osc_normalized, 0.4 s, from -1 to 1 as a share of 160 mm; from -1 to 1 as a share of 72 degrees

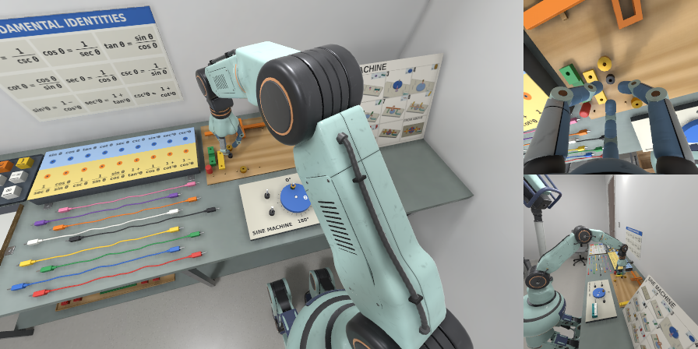R 550 192 66, 0 0 -100, -77 -63 0, 27, tips 0 -22 146, 18 10 146, -18 11 146. Base. Camera 45 194 635, 53 -13 -84, -24 -97 0

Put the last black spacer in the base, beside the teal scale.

[0.003, -0.003, -0.028, 0.000, 0.000, 0.000, 0.63, 0.000, 0.000, 0.000, 0.000, 0.000, 0.000, 0.000, 0.000, 0.000, 0.000, 0.000, 0.000]
